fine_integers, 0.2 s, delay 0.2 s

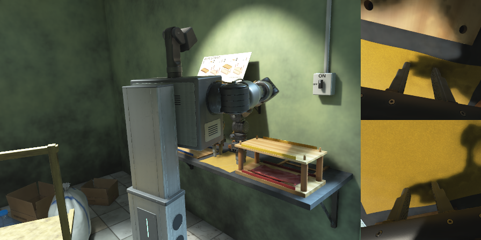R 535 -61 820, 0 0 -100, 96 -26 0, 41. L 584 122 821, 1 0 -100, 96 -27 1, 41. Base. Camera -794 -692 1368, 77 61 -19, 61 -79 -6
53466,-6091,82009,24959,19043,14,4081,58395,12201,82106,24949,19008,57,4063,0,0,0

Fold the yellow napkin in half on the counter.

53422,-6077,81966,24961,19045,-72,4081,58321,12154,81977,25006,19048,-23,4063,1,0,1
